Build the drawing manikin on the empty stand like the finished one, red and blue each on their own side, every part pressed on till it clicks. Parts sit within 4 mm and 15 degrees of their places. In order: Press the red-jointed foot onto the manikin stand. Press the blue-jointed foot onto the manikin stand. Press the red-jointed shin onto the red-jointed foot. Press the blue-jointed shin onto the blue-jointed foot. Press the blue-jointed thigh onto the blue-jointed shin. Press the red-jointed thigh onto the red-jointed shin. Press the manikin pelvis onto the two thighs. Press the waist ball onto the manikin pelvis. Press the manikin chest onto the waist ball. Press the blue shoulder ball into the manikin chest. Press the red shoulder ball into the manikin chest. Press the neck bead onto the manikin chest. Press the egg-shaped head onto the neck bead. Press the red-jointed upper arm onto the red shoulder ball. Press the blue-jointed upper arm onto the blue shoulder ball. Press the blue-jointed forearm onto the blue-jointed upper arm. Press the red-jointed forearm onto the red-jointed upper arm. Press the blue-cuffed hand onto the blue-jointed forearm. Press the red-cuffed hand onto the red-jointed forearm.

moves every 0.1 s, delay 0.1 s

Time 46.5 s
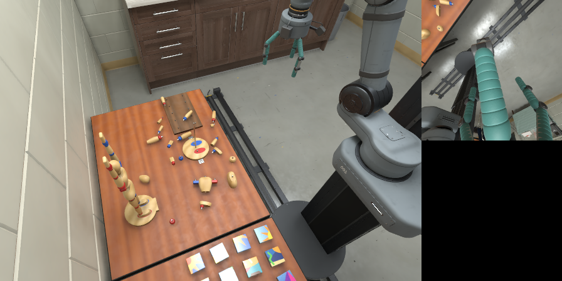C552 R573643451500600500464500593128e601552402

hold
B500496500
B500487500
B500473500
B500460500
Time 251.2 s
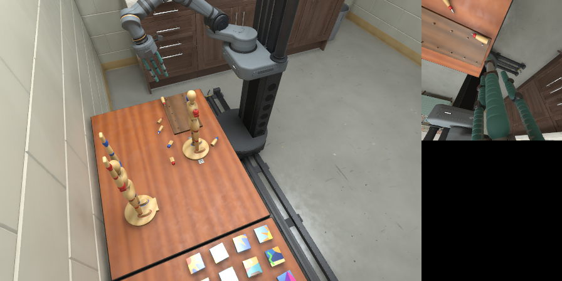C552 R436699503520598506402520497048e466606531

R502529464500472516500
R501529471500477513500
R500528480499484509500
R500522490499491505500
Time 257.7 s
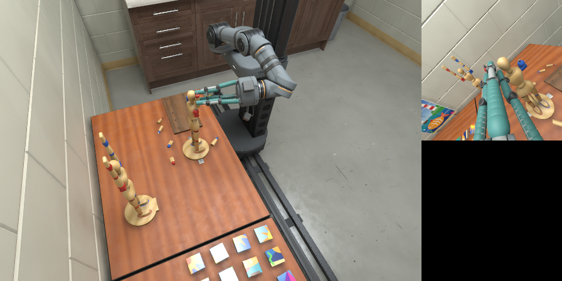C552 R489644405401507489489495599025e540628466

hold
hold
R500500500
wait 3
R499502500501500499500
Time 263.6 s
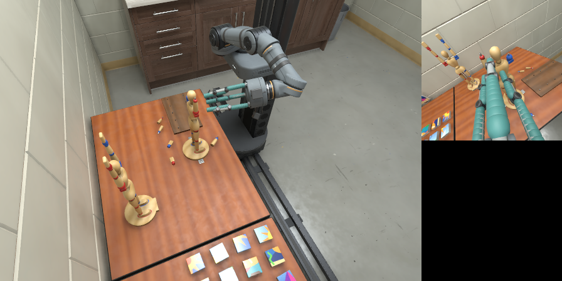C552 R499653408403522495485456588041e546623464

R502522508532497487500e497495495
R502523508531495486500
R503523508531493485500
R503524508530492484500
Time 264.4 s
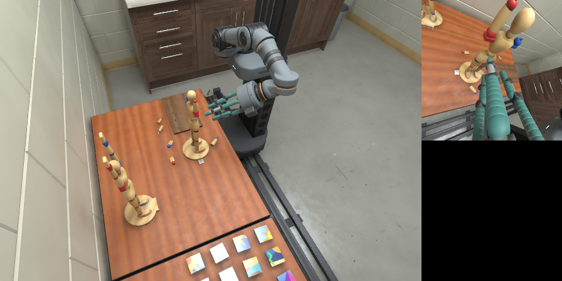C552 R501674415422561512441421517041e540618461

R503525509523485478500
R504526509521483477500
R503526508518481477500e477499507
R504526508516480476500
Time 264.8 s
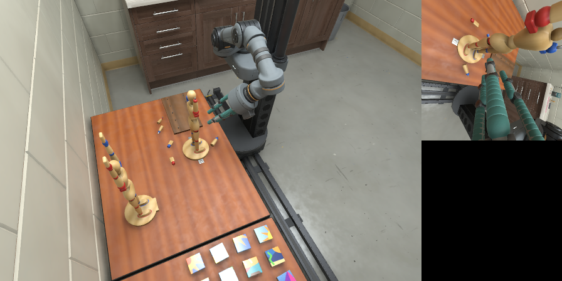C552 R503685419442579518419446477041e532617463

R504526509513479476500
R504527508511478475500
R505527509508477475500
R505527508504476475500
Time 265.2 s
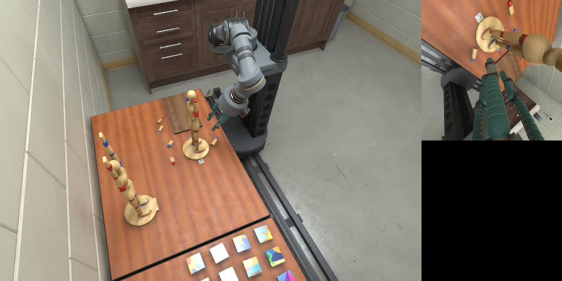C552 R504697423467593518419482444041e522616467

R505528508501476475500
R504528508498476476500
R504529508496479479500
R503528507496483484500
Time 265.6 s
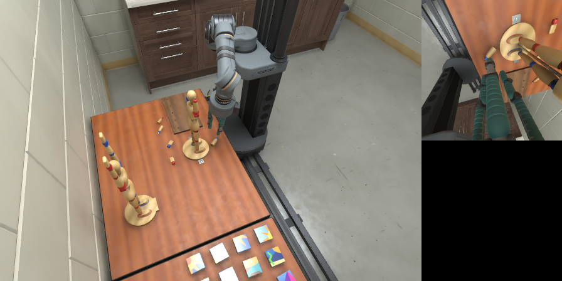C552 R506709426495599510442505419041e510617475

R503524504497489490500
R502518502
R501511501499499498500
R500505501
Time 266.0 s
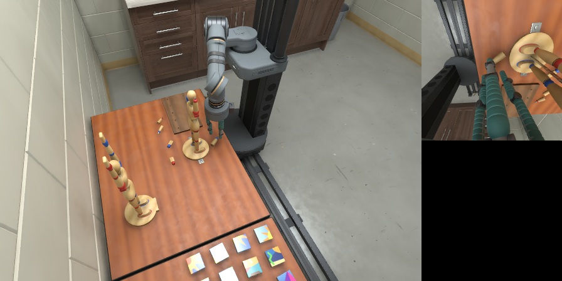C552 R507717427504600507451508413041e507620476

hold
R500500500
hold
hold
R500507501499501501491
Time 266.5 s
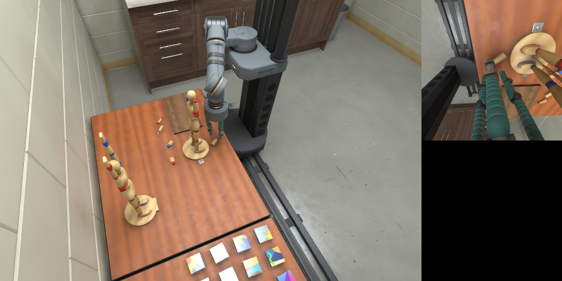C552 R507717428504600507451508413041e506620476

R501514502497501502500
R501519502497501502500e502512505
R500521502e501513501
R500518501e500511499
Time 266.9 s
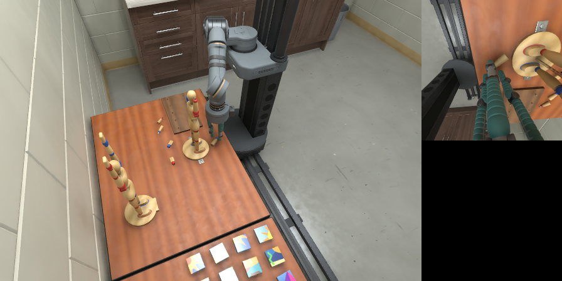C552 R507725428502600503449504414032e507624478

R501511500
hold
R500501500
hold
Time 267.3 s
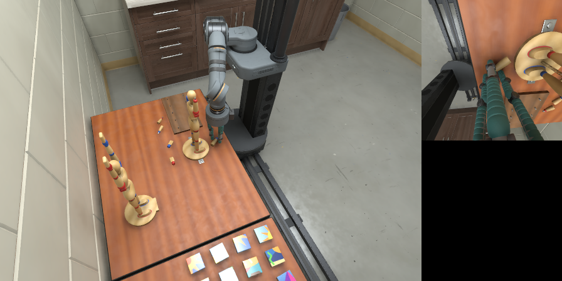C552 R508728428502600503449504414032e507626477

hold
R500500500500500500468
hold
hold
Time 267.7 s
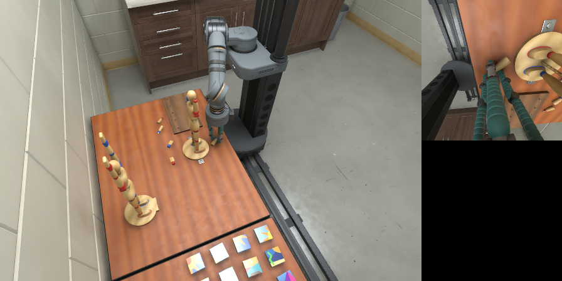C552 R508728428502600503449504414026e507626477

hold
hold
hold
hold
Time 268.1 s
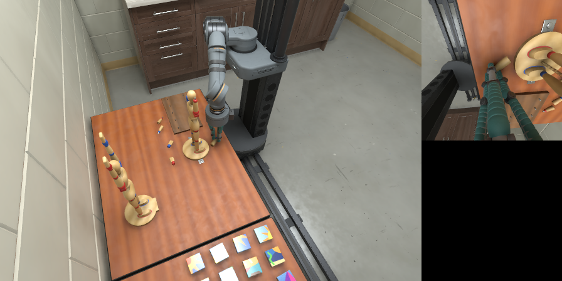C552 R508728428502600503449504414017e507626477

hold
hold
R500497500
R500492500
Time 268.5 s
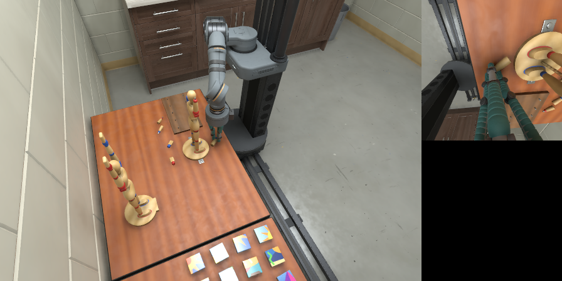C552 R508727428502600503449504414016e507625478

R500484501
R500476502500501500500
R499465506502505497500
R497455510504510493500
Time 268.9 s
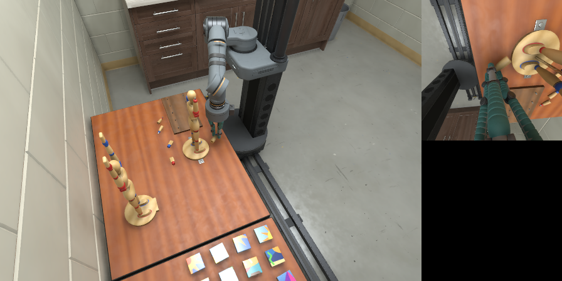C552 R507717429504600504447505416016e506619480

R495447515507517489500
R495443519509522485500
R496442518509524482500
R497445516509526480500
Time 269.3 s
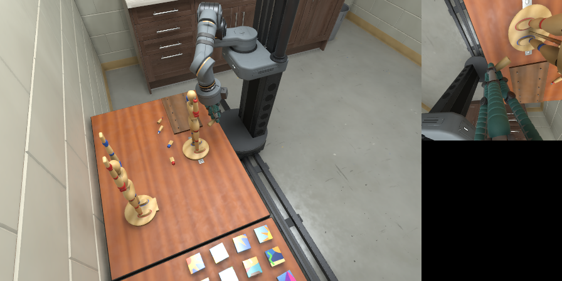C552 R506693436525596509427525436016e498608486

R498451513510526478500
R497457509509526477500
R494461503507526476500
R491463499506525475500e468508513
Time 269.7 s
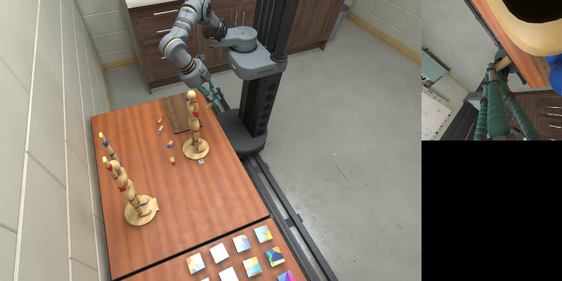C552 R504674440557582503422556471016e486606491

R486463495504525474500e466512514
R481463492503525473500
R474463491501524472500
R468463489499523471500
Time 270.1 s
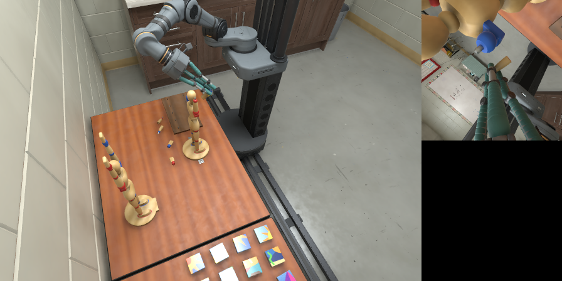C552 R497658438582555481444583498016e472610498

R464463486497522471500
R463464484495522471500
R464468482493521472500
R466472482492519474500
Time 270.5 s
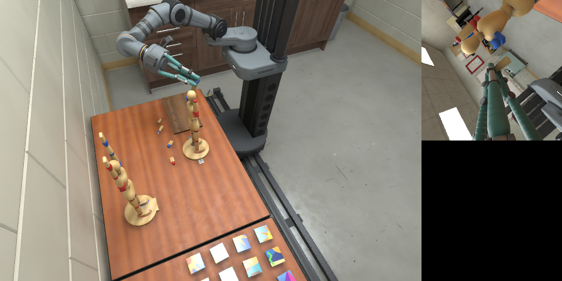C552 R482643431586516452483599503016e461616504

R477482482493515480500
R489492484494511486500
R500499487497506492500
R505502491
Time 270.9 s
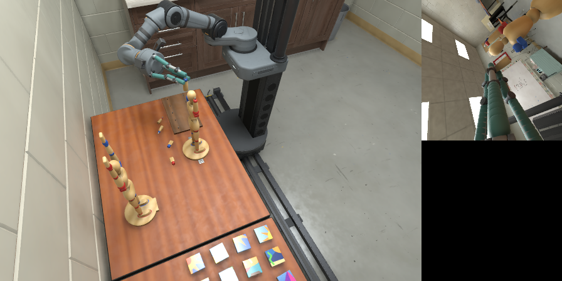C552 R476638425578493438505600495016e459619505

R506502495500500500500
hold
hold
hold
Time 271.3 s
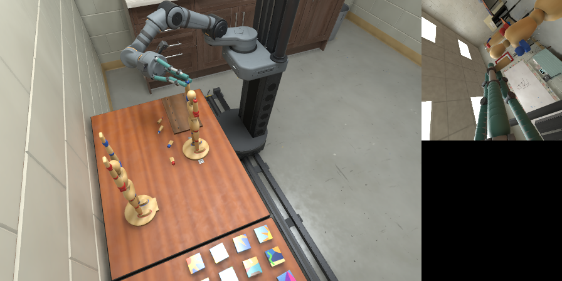C552 R477639424578493438506600495016e460619504

hold
hold
R500504499501500499500
R501507499502500498500
R501507499
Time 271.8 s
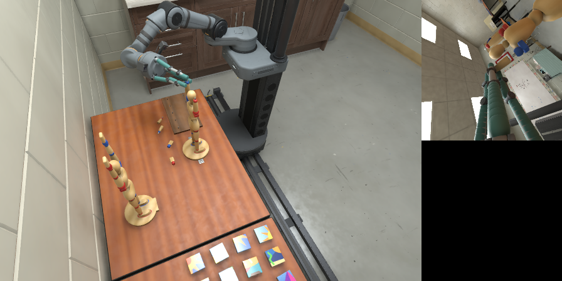C552 R477640423578493438507600497016e460619504

R500505500
R500504500
R500503500
R500502500
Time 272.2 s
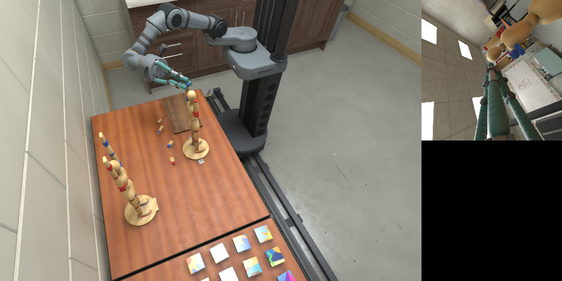C552 R477642423578493438507600497016e459620503

R500501500
hold
hold
R500502500
R500504500
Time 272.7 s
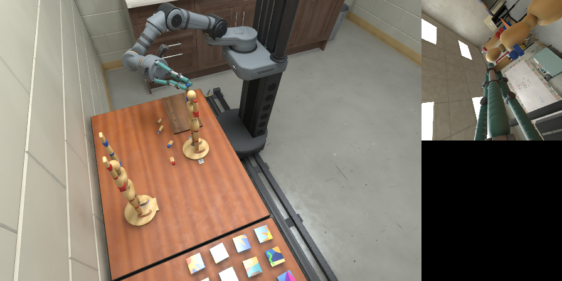C552 R477643423578493438507600497016e459620503

R500506500
R500506500501500501500
R500507500
R500509499502500502500
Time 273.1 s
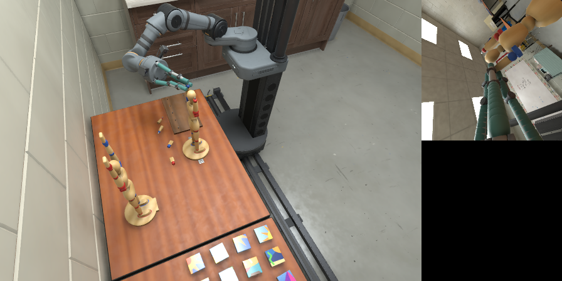C552 R477644423578492437507600497016e459621503

R500511499
R500513499503499502500
hold
R500513498503500503500
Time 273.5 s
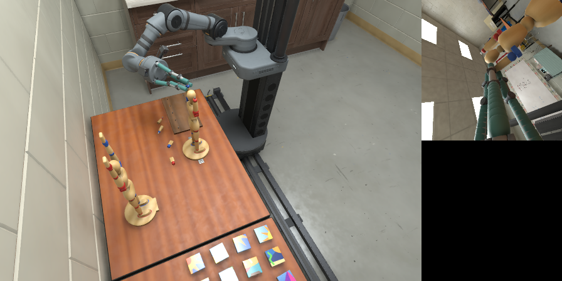C552 R477644424578492438508600497016e459622503

hold
hold
R500508498502499502500
R501504499501499501500
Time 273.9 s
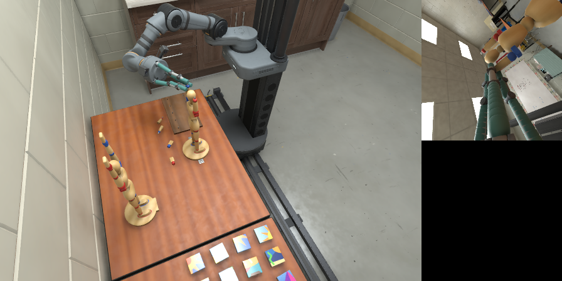C552 R477644424578493438507600497016e459622503

R501501499
R500499499500500500500
hold
hold
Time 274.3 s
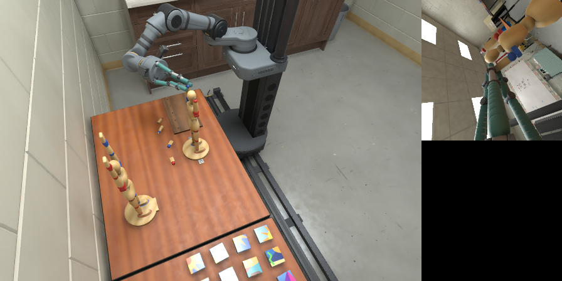C552 R477644423578493438507600497016e459621503

hold
R500499500500500500521
hold
hold
hold
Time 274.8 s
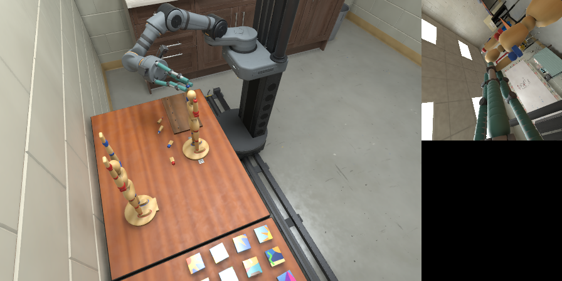C552 R477643423578493438507600497029e459621503

hold
hold
R499501501
R497501503
R492501506
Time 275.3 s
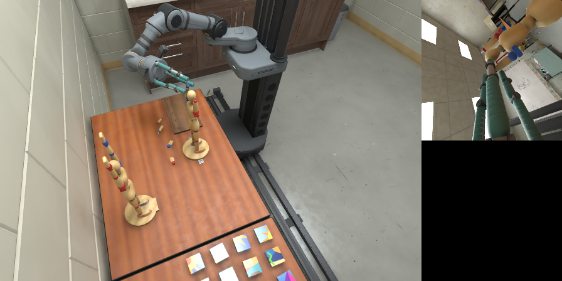C552 R477644424578493438507600497037e459621503

R486500511500500501500
R484507517503498504500
R485518522507495507500
R489533524512492512500
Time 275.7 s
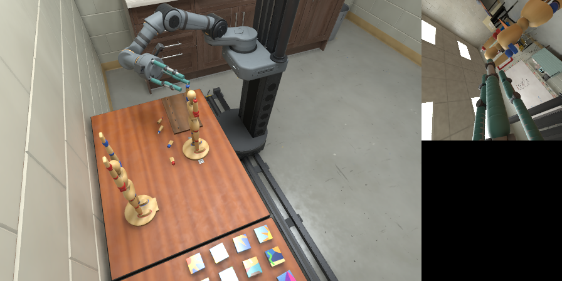C552 R472646429579498439503600501038e455624507

R494548525516490518500
R498556524518488522500
R500559521519488524500
R498558517518488526500
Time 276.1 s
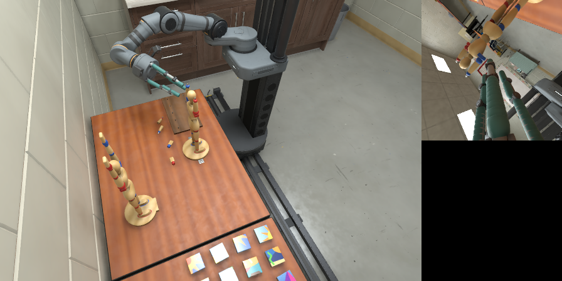C552 R469666440583532455475594522038e454626505

R494554515517489528500
R487547512516490530500
R478541509514490531500
R470537505512490532500
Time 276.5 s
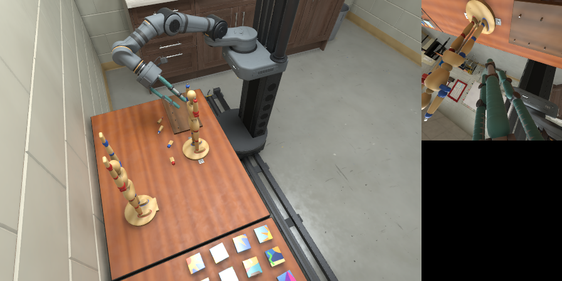C552 R465688447566572481436568536038e460623498

R462535501510491532500
R458534496508491532500
R456537491505491531500e515510485
R461538488503492527500
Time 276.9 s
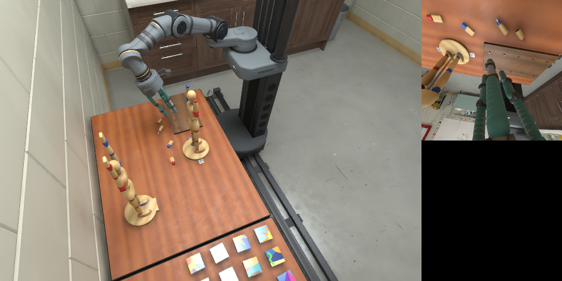C552 R448704447528596500409527532038e466624490

R468537490502495521500
R480529492500497513500
R492520496499498506500
R498511500
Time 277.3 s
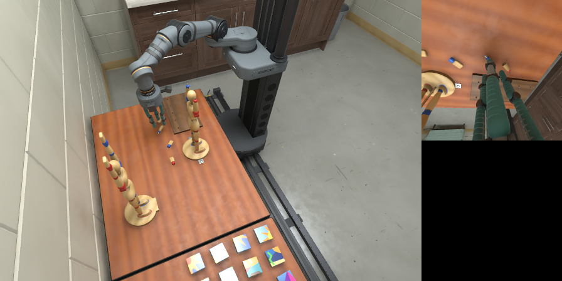C552 R437717443502600504403501526038e468630487

R500505501
R500502500
hold
hold
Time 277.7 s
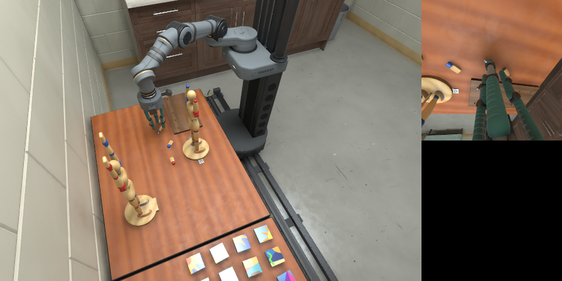C552 R436720443502600503403501525038e468631487

hold
R500509501502502500496
R501518501504503500500
R501520500503502499500
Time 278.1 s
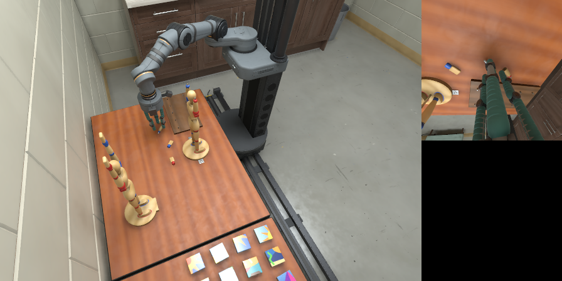C552 R437723443502600506404500527033e468634485

R500514500501501500500
R499507501
R501502501500500500500
hold
